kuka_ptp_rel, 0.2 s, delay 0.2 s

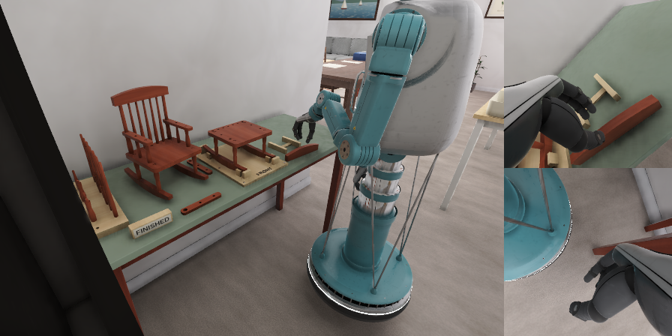R joints 0 32 -69 55 22 -26 47, 37 -299 467, -66 -6 -75, 74 7 -67, 24, tips 15 19 124, 16 74 126, 6 43 74. L joints 10 6 -54 115 -13 -77 32, 339 -35 800, 2 -3 -100, -92 40 -4, 30, tips 15 -24 124, 24 -70 125, 7 -69 125. Torso joints 320. Base. Camera 49 1034 1260, 39 -78 -49, -89 -45 0

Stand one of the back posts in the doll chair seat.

R: PTP_REL {A1 -0.02, A2 0.01, A3 0.03, A4 0.05, A5 -0.06, A6 -0.05, A7 0.04}
R: GRIP(24.5)
L: PTP_REL {A1 -0.21, A2 0.90, A3 1.30, A4 2.44, A5 0.34, A6 -1.78, A7 -0.01}
L: GRIP(24.4)
L: SET_thumb({thumb_x -0.2, thumb_y -4.2, thumb_z 0.0})
L: SET_index({index_x 0.0, index_y 4.0, index_z 0.0})
L: SET_middle({middle_x 0.0, middle_y 3.1, middle_z 0.0})
